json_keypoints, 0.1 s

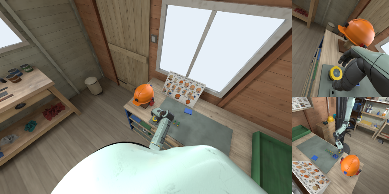R 395 -383 83, 0 -1 -100, 99 -14 1, 65, tips 19 14 148, 30 98 150, 8 98 150, -13 49 79. Base. Head -36 52. Camera 91 -45 980, 50 -36 -78, -59 -81 0
{"arm": {"points": [394.8, -382.1, 203.0, 353.4, -376.8, 82.8, 437.3, -388.7, 83.2], "thumb": [18.7, 14.0, 148.2], "index": [30.4, 97.7, 150.1], "middle": [7.8, 97.8, 149.8], "ring": [-13.4, 48.8, 79.2]}, "base": [0.0, 0.0, 0.000], "head": [-0.626, 0.902]}

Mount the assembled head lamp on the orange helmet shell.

{"arm": {"points": [395.4, -382.8, 202.9, 353.1, -387.1, 82.9, 437.4, -378.4, 82.8], "thumb": [17.9, 13.7, 148.2], "index": [30.4, 97.9, 150.1], "middle": [7.8, 97.9, 149.8], "ring": [-13.5, 49.1, 78.6]}, "head": [-0.623, 0.902]}
